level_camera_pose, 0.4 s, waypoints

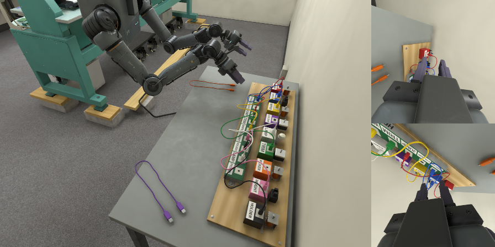R 270 597 930, 70 67 -26, -19 52 83, 33. L 339 539 1138, 85 47 -24, 43 -88 -19, 33. Base. Camera 734, 0 69 72, 100 0 0
R567649482570567474481552583033 L585635534585547476543412481033 B500500500

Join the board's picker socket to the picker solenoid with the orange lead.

R564648482574563475438578512033 L579638531584550477524429433033
